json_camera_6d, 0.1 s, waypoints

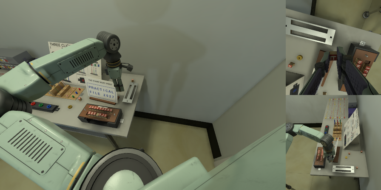R -131 -45 583, 2 67 75, 6 74 -66, 15. Base. Camera 1344, 0 -66 -75
{"arm": {"position": [-0.131, -0.045, 0.583], "rotation": [0.998, -0.056, 0.029, 0.061, 0.745, -0.665], "gripper": 0.015}, "base": [0.000, 0.000, 0.000]}

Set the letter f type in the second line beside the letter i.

{"arm": {"position": [-0.144, -0.021, 0.552], "rotation": [0.998, 0.021, -0.051, -0.050, 0.740, -0.670], "gripper": 0.000}, "base": [0.000, 0.000, 0.000]}
